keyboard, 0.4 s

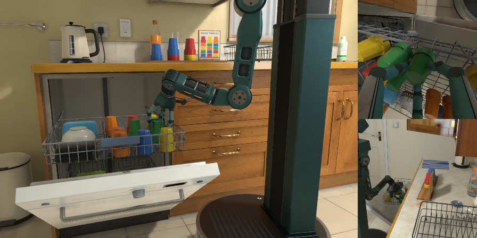R -95 248 1174, -32 92 22, -10 19 -98, 47, tips 0 -32 152, 29 17 152, -27 16 153. Base. Camera 890, 0 19 98, 100 1 0

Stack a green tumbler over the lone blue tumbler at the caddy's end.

> r12 x18 thumb 0 3 -1 index -4 -2 -1 middle 5 -2 -2
